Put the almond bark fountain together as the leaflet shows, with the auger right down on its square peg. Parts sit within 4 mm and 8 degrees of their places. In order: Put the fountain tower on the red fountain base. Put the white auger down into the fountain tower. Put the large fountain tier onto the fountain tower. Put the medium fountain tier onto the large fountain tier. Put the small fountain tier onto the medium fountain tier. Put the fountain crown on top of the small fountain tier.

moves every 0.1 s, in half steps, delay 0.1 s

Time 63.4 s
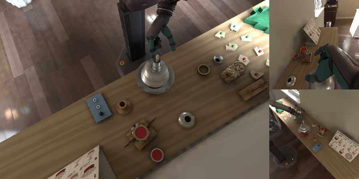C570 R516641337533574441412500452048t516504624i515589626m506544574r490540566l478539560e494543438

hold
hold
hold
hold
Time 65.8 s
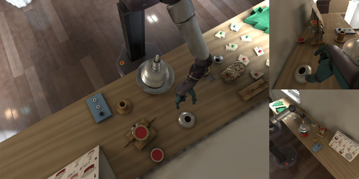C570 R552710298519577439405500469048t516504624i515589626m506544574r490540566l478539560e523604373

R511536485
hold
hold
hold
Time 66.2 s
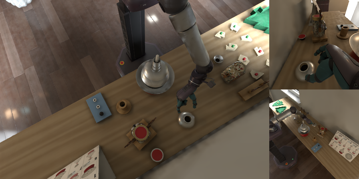C570 R553715296519576438405500470048t516504624i515589626m506544574r490540566l478539560e524609372

hold
R500510492t500505500i500496500
R505522483
R507536472i500496500
R510542467t500504500i500496500
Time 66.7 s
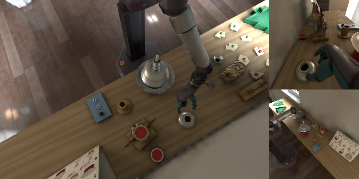C570 R554718294519577439405500470041t516508624i515585626m506544574r490540566l478539560e525613371

R509546464t500504500i500495500r500500499
R511546463i500498500r500500499
R510542467t500507500i500493500l500500499
R507534474t499500500i500501500r500500501l501500500
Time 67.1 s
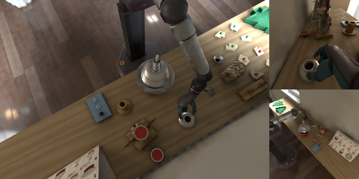C570 R556725288519577439405500470034t515513624i515580626m506544574r490540566l478539559e527624370

R505520485
Rt500497500
R500502498
hold
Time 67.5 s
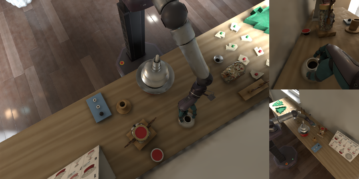C570 R557728286519576439405500470036t515511624i515582626m506544574r490540566l479539560e528628370

hold
hold
Rt500506500i500495500
hold
Ri500495500
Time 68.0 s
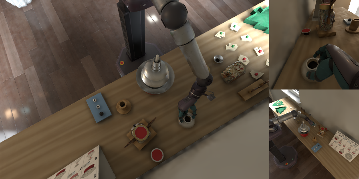C570 R557728286519576439405500470031t515515625i515579626m506544574r490540566l479539560e528628370

Rt500504500i500495500
Ri500495500
Rt500504500i500495500
Ri500496499r500500499
Rt501511498i501489498m500500498r500500497l500500498
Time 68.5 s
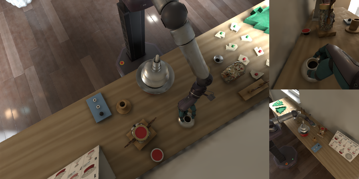C570 R557728286519576439405500470026t515518625i515575626m506544574r490540566l479539560e528628370

Rt501519496i502481496m500500497l500500497
Rt501522495i502479495m500500497r500500497
R498488502t501523494i502478494m500500497r500500497l501500497
R498474502i503478494m500500497r500500497
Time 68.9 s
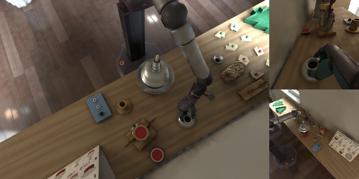C570 R557728286519576439405500470023t515520624i515573625m506544571r490540563l479539557e528628370

R498458502m500500497r500500497l501501498
R498448500t502522495m500500497r500500497l500500498
R498452500
R498468500m500500497r500501497l500500498
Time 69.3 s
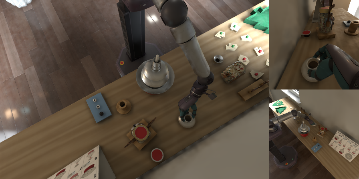C570 R557723286519576438405500470023t515520624i516573625m506544567r490540560l479540554e527623370

hold
hold
Rm500501498r499501499l500501499
hold
R496494503
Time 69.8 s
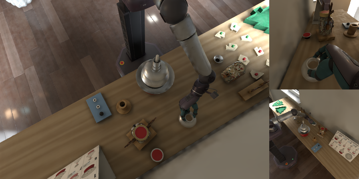C570 R557720286519576439405500470023t515520624i516573625m506545563r490541557l479540552e526620370

R495482505500502498500r500502499l500501499
R492462510
R485436517500504500500
R479410527500506500500
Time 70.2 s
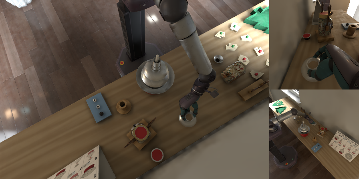C570 R556715287519576438404500471024t515520624i516573625m506545563r490543556l478541551e525615371

R474390534502508500500
R471376540502510500500
R466370544500512500500
R463368548500512500500
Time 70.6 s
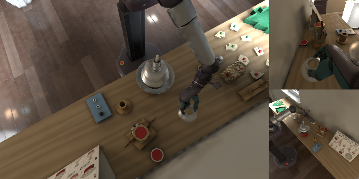C570 R552696292516577438403500475024t515520624i516573625m506545563r490543556l478541551e520598374

R463368548500512500500
R461370551500514500500
R460372553500514500500
R456374556500516500500t504522495i502478494
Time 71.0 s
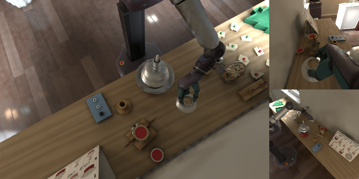C570 R545675300512576436402501482024t515520624i516573625m506545563r490543556l478541551e513581382

R453376560500516500500
R451378563502516500500
R448382568502514500500
R443388573502514500500
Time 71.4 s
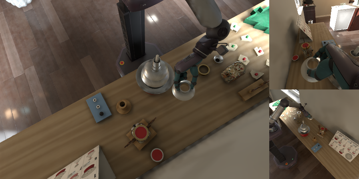C570 R538655310506576436400501491024t517520624i515573625m506545563r490543556l478541551e507566393

R439398580500514500500t501522494
R432410587500514502500
R426430597500514502500
R421452602500512500500
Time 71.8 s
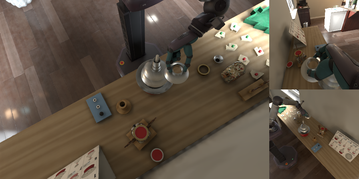C570 R527640324501576436400500498023t517520624i515573625m506545563r490543556l478541551e500554409

R423482601500510500500
R429508592500508500500t500522495
R445528570
R461534549502506500500
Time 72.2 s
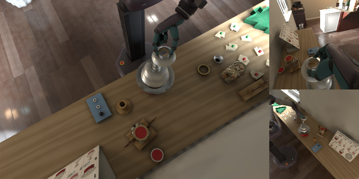C570 R516639339498576435400501503024t516520624i515573625m506545563r490543556l478541551e496547423

R477526527
hold
hold
hold
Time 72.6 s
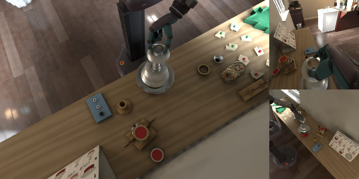C570 R513643342497577436400501505024t515520624i515573625m506545563r490543556l478541551e496547423

hold
R498510500
R498524500
R496546501500500502500
R496558501
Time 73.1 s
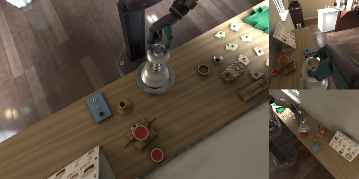C570 R513645342497577436400501505024t515520624i515573625m506545563r490543556l478541551e497548420

R496564503
R498560502
R498546502e505520454
R498534502
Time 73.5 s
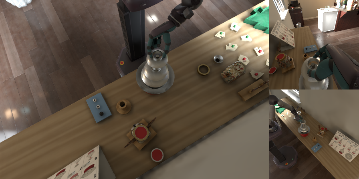C570 R513655342497577436400500505024t515520624i515573625m506545563r490543556l478541551e499552412

R498526502
R498524502
R498528502
R498532502
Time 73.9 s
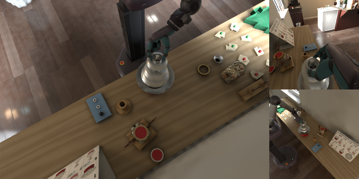C570 R513660342497577436400500505024t515520624i515573625m506545563r490543556l478541551e499554408

R498538502
R498538502
R498534502
R498526502
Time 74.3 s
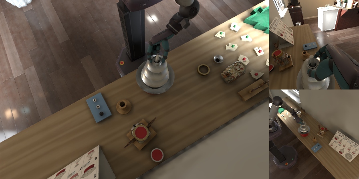C570 R513665342497577436400500505024t515520624i515573625m506545563r490543556l478541551e500556404

hold
hold
hold
hold
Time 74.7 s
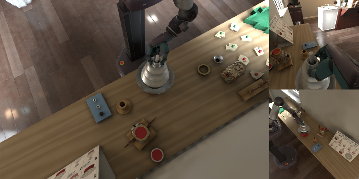C570 R513669342497577436400500505024t515520624i515573625m506545563r490543556l478541551e501558401

Rt501517496i502483496
R498498502t500506499i501494499
R499496504t500499500i500501500
R497494507t500497500i500503500
R499482515t500495500i500505500
R499470527t500484500i500516500m500499505r500498503l500500503
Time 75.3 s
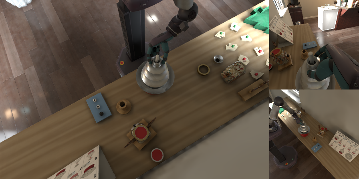C570 R513668343497577436400500505029t515517624i515577625m506545563r490543556l478541551e501558402

R502454540t500486500i500513500m500499506r500497504l500499503
R508444551500498500500t500492500m500500506r500498507l501498506
R531448563504492499500i500501500m500500506r500500504l500499504
R561460571506484499500m500500505r500500503l500500503
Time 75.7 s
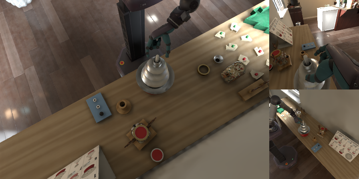C570 R515660350498577436400500504048t515504624i515589625m506544570r490541562l478539556e500552412

R592486571510476500500r500500502l500500502
R609512566513470502500m500500502r500500502
R620534557517464503500r500500502
R622548549517460503500r500500502l501500501e547534450
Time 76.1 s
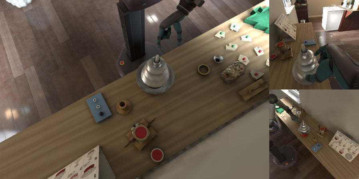C570 R532660361507581442401500488047t515504624i515589626m506544574r490541565l478539558e505551413

R621558543519458502500
R620562539519456504500
R615566534520454506500
R612568530518452507500
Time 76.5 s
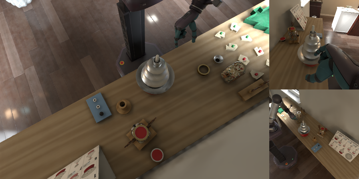C570 R550669367516586452405500468047t515504624i515589626m506544574r490541566l479539559e511557406

R610572529518452507500
R609572527516454509500
R611576524516454511500
R611578523515454511500
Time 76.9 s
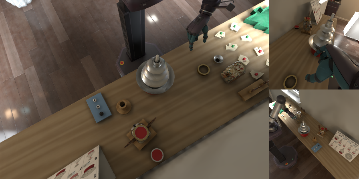C570 R571683373523592468419499441047t515504624i515589626m506544574r490541566l479539559e526569396

R612582520515454511500
R612584520513454512500
R612586520513458512500
R610588519511462512500
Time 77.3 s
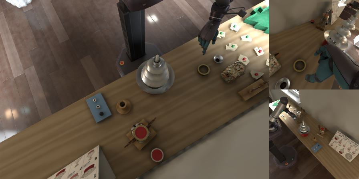C570 R590697376522596481436500423047t515504624i515589626m506544574r490541566l479539559e539582392

R602588518508466511500
R591584514506472509500
R572570512503478505500
R551552508503486504500
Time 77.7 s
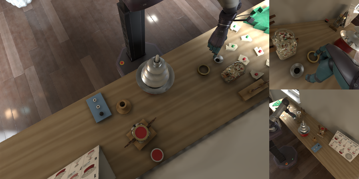C570 R606711379519598489450500413047t515504624i515589626m506544574r490541566l479539559e550597392

R527530505
R511514502
hold
hold
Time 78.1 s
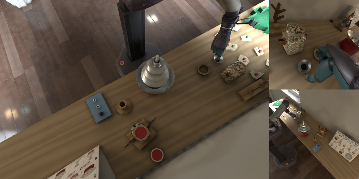C570 R610715379518598490453500412047t515504624i515589626m506544574r490541566l479539559e553601393

R498498500
hold
R500506500
R502520500
R504536497
R505550497
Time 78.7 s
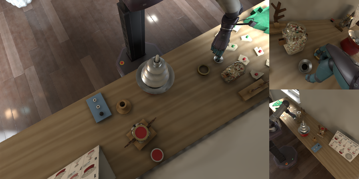C570 R610718379518598490453500412047t515504624i515589626m506544574r490541566l479539559e554603393

R507558496
R507562496
R507556494
R507548494
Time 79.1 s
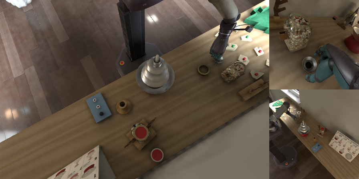C570 R612727378518598490453500412047t515504624i515589626m506544574r490541566l479539559e557611393

R504534497
hold
R498506500
hold
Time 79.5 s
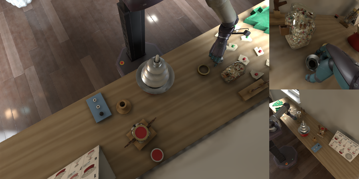C570 R613732378518598490453500412047t515504624i515589626m506544574r490541566l479539559e559615394

hold
Rt500505500i500496500
hold
Ri500496500
Rt500504500i500496500
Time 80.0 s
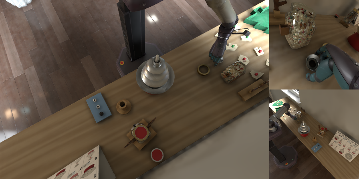C570 R613732378518598490453500412039t515509624i515584626m506544574r490541566l479539559e559615394

Rt500504500i500496500
Rt500504500i500496500
Rt500504500i500495500
Rt500503500i500495500
Rt500503500i500495500
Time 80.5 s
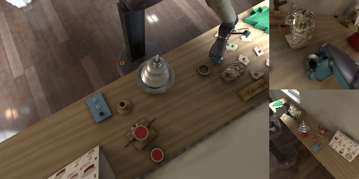C570 R613732378518598490453500412032t515514624i515578626m506544574r490541566l479539559e559615394

Rt500504500i500494500
Rt500504500i500494500
Rt500504500i500494500
Rt500502499i500496499
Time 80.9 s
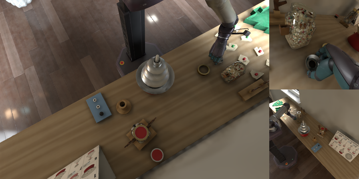C570 R613732378518598490453500412027t515517625i515573626m506544574r490541566l479539559e559615394

Rt501508499i501491498m500500498r500500498l500500499
Rt501514498i502487497m500500497r500500497l500500497
Rt501515498i502486497m500500497
R498496500t501515498i502485497m500500497r500500497l501501498
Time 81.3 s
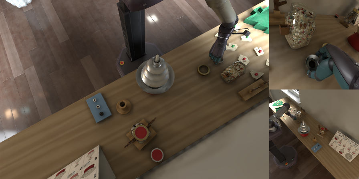C570 R613732378518598490453500412025t515518624i515572625m506544571r490541563l479540557e559615394

R498482500m500500497r500500497l501501498
R498468500m500500497l501501498
R498452500m500500497r500500497l500500498
R498448500
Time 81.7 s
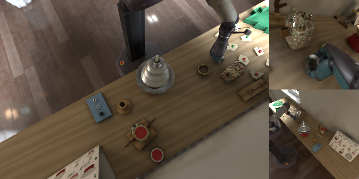C570 R613728378518598490453500412025t515518624i515572625m506544568r490541560l479541554e558612393

R498458502m500500497r500501497l500500498
hold
Rm500500497r500501498l500501498
hold
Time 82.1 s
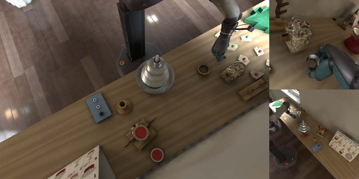C570 R613723378518598490453500412025t515518624i515572625m506544564r490541557l479541552e557608393

hold
R489482498m500501499r499501499
R480464494500502500500e482476489
R463438487500506500500e464450485
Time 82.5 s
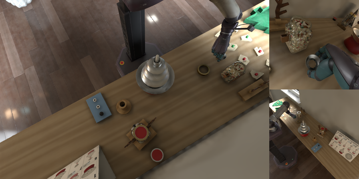C570 R612721377518598490453500412025t515518624i515572625m506545563r490542556l478541551e556606393

R445422482500512500500e451436481
R428406476500516500500
R414398470500518500500
R406394468500522500500
